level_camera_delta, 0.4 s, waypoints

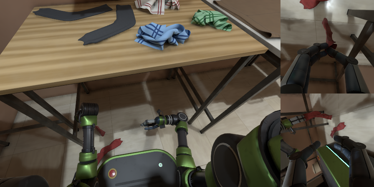R 31 779 291, -88 47 -9, 47 88 5, 34, tips 0 -26 145, 12 25 147, -12 25 147. L -333 763 318, -3 98 21, -98 1 -19, 0, tips 0 6 142, 12 -7 145, -12 -6 144. Base. Head -9 54. Camera 1042, 0 81 58, 100 0 0

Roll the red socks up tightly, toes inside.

R503499501500502499501t500500500i500500500m500500500 L506506501t500492496i500507497m500507497 E500500
